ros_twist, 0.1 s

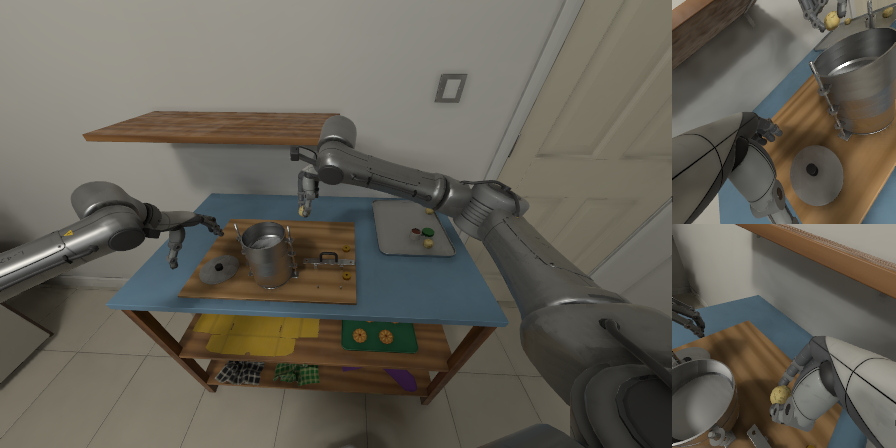R 675 -56 195, -18 27 -95, 98 12 -15, 15, tips 15 26 134, 17 67 136, 7 47 74, -10 45 66. L 666 242 113, 0 0 -100, -81 58 0, 104, tips 8 20 128, 25 -122 130, 6 -122 130, -11 -123 126. Base. Head -14 38. Camera 140 -20 553, 76 -19 -62, -24 -97 0

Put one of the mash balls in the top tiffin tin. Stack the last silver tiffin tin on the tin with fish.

right_twist: {linear: {x: -0.120, y: 0.263, z: 0.049}, angular: {x: 0.17, y: 0.07, z: 0.05}}
right_gripper: {position: 0.000}
right_thumb: {thumb_x: 0.000, thumb_y: 0.000, thumb_z: 0.000}
right_index: {index_x: 0.000, index_y: 0.000, index_z: 0.000}
right_middle: {middle_x: 0.000, middle_y: 0.000, middle_z: 0.000}
right_ring: {ring_x: 0.000, ring_y: 0.000, ring_z: 0.000}
left_twist: {linear: {x: 0.000, y: 0.000, z: 0.000}, angular: {x: 0.00, y: 0.00, z: 0.00}}
left_gripper: {position: 0.104}
left_thumb: {thumb_x: 0.000, thumb_y: 0.000, thumb_z: 0.000}
left_index: {index_x: 0.000, index_y: 0.000, index_z: 0.000}
left_middle: {middle_x: 0.000, middle_y: 0.000, middle_z: 0.000}
left_ring: {ring_x: 0.000, ring_y: 0.000, ring_z: 0.000}
cmd_vel: {linear: {x: 0.000, y: 0.000}, angular: {z: 0.00}}
head: {pan: 0.00, tilt: 0.00}
